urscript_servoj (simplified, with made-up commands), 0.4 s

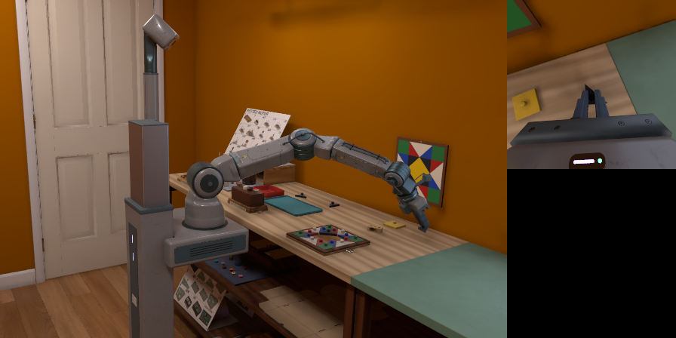R joints 12 69 -60 63 88 56 116, 706 -435 69, 55 -14 -82, -24 -97 0, 12. Torso joints 472. Base. Camera -696 -1499 604, 53 82 -21, 85 -53 2
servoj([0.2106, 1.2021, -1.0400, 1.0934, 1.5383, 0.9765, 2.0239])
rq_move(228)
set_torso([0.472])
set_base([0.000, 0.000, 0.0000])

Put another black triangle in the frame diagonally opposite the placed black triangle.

servoj([0.2336, 1.0863, -0.9878, 1.2710, 1.5386, 1.1524, 1.5872])
rq_move(255)
set_base([0.000, 0.000, 0.0003])
